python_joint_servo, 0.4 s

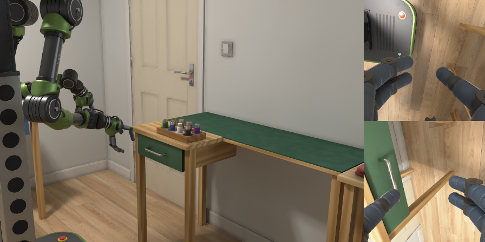R joints -35 -33 109 -81 -36 -89, 388 -136 788, 56 -1 -83, -83 4 -56, 60, tips 0 -39 145, 12 38 147, -12 38 147. L joints -43 -28 132 -29 -76 -134, 299 89 862, 0 0 -100, 100 7 0, 29, tips 0 24 146, 12 -22 147, -12 -22 147. Torso joints 644. Base. Camera -547 -1664 1337, 62 75 -24, 77 -64 0
right.servo_j([-0.617, -0.571, 1.911, -1.406, -0.626, -1.550])
right.gripper.move(0.060)
right.move_thumb(0.000, -0.039, 0.145)
right.move_index(0.012, 0.038, 0.147)
right.move_middle(-0.012, 0.038, 0.147)
left.servo_j([-0.745, -0.484, 2.306, -0.502, -1.324, -2.331])
left.gripper.move(0.029)
left.move_thumb(0.000, 0.024, 0.146)
left.move_index(0.012, -0.022, 0.147)
left.move_middle(-0.012, -0.022, 0.147)
torso.move(0.644)
base.move(0.000, 0.000, 0.000)

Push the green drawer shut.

right.servo_j([-0.605, -0.616, 2.004, -1.239, -0.631, -1.720])
right.move_index(0.012, 0.038, 0.146)
left.move_middle(-0.012, -0.023, 0.147)
